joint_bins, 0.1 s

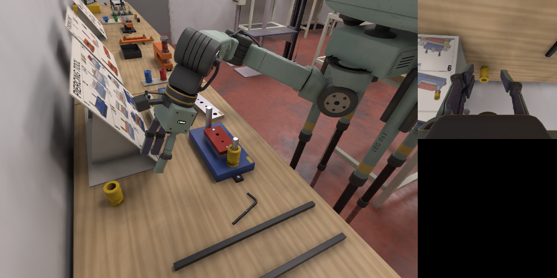R joints 49 105 -74 98 -92 86 49, 820 24 116, 44 2 -90, -5 100 0, 55. Torso joints 584. Base. Camera 870 406 477, -33 -69 -64, -91 41 3

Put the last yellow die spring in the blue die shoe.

119 127 123 110 126 125 119 117 128 128 128 128
